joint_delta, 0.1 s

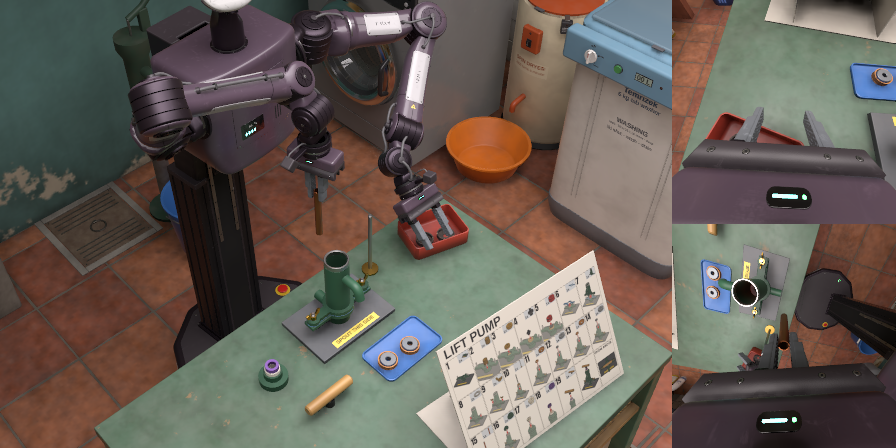R joints 141 24 -110 124 -65 39 -92, 346 -51 318, 0 -1 -100, -97 -23 0, 15. L joints 74 66 -114 123 -9 -49 -78, 492 199 80, 71 -8 -70, -11 -99 0, 58. Torso joints 752. Base. Camera 1274 -976 1547, -48 51 -71, 74 67 -3

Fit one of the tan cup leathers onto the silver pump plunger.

R501500501500500501500485 L525454485470493558473500 B500500500
